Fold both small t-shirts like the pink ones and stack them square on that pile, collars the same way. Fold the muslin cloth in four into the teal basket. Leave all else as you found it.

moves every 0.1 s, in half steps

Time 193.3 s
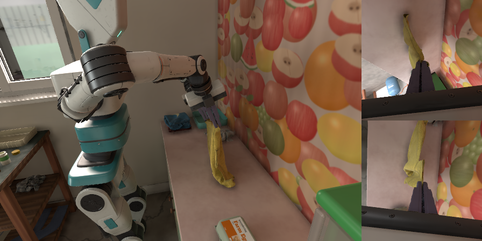C525 R532593432531591528594466508003e468519353 L529618497533569436592463508002e449562590

hold
hold
hold
hold
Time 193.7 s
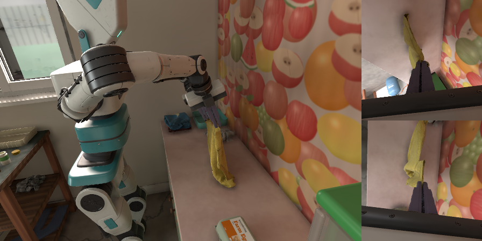C525 R532593432531591528594465508003e468519353 L529618497533569436592462508002e449562589

hold
hold
hold
hold
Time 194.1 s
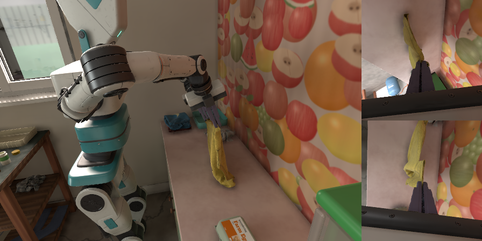C525 R532593432531591528593465508003e468519353 L529617497534569436592462508002e449562589

hold
hold
hold
hold
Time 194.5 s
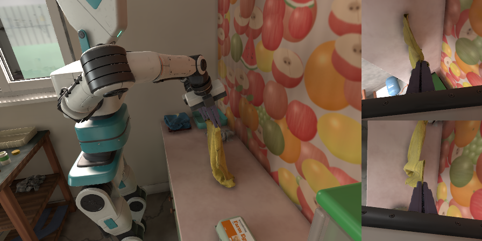C525 R532593432531591528593465508003e468519353 L529617497534569436592462508002e449562589

hold
hold
hold
R496480493501504501500 L506474497501504501500
R493462487503508500500 L511448492501508501500e520476489
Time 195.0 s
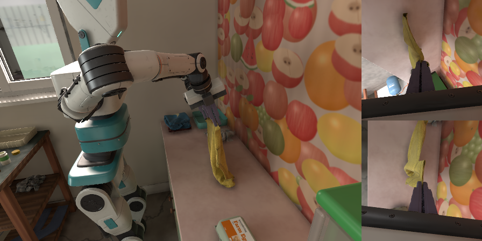C525 R532590431531591528594466506003e467519353 L530613497532569435593463506002e450561589

R492454486503510500500 L514440489504510501500
R492456486501510501500 L514442489504510501500
R493456487501510501500 L516442490503510500500
R493456487501510501500 L516440490503510500500
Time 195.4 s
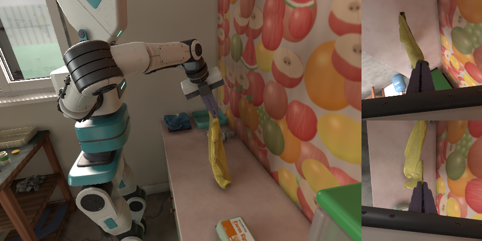C525 R530580428533590527594466498003e462517350 L533601495526571435593464498002e455556586

R493454487503510500500 L514440489504510501500
R492456486503510500500 L514440489504510501500
R492456486501510501500e480486497 L514440489501510501500e524470476
R493454487501510501500e482484498 L516442490501508501500
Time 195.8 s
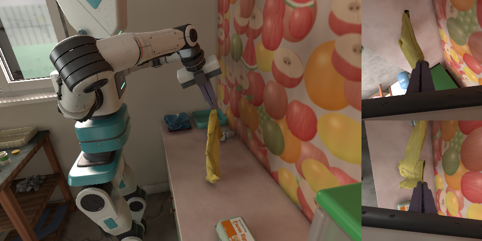C525 R528570425535590526594466490003e458515349 L536587492520573434593465490002e461550581

R493454487501510499500e483488497 L514442492503508500500
R497458486501510499500e486490497 L517444489503508500500
R516472485501506499500e496494501 L527460488503506500500
R536484485500502497500 L538476485503502497500
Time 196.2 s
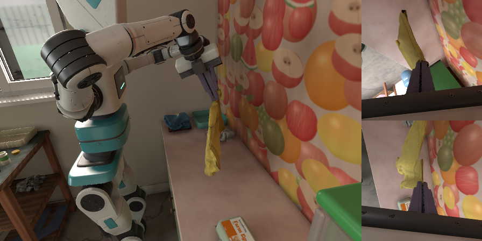C525 R530562422538589525593465485003e456513348 L541577490517574435593466484002e467544574

R544492485500500497500 L544486485501500496500
R544492485501500496500 L544486485500498494500
R541492485500500494500 L543486487500498494500
R541490485500500494500 L543486487500498494500
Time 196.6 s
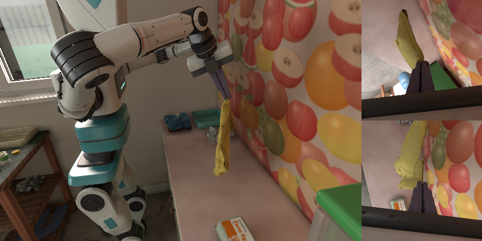C525 R540560419540588526592463485003e459513350 L551573487520574435591463485002e473543566

R544490485 L544486485
R544490485499500496500 L544486485501500496500
R543490484500500494500 L544486485503500494500
R541490485500500494500 L544484485502498493500
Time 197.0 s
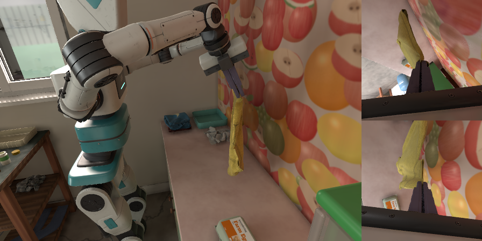C525 R549558415542587526591460485003e462514352 L560570483522574436590460485002e478541556

R543490484500500494500e512496513 L544484485
R540492487 L541486488501498496500
R526494492 L526490492
hold
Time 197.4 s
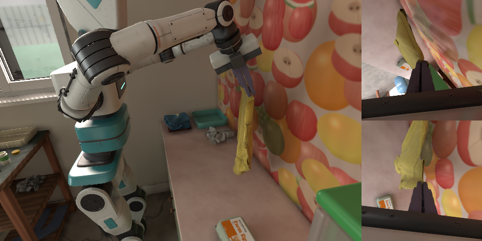C525 R556557413544586526590459486003e465513355 L567568481524574437590458485002e482538545

R499498501500502497500
R499498501
hold
hold
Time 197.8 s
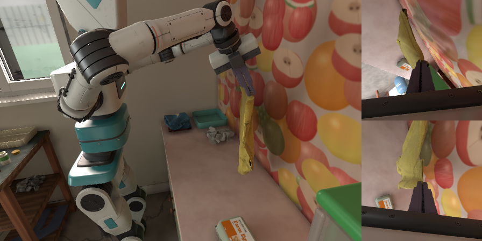C525 R556556413545586525589457485003e465513355 L567568481525574437589458486002e481538545

hold
hold
hold
hold
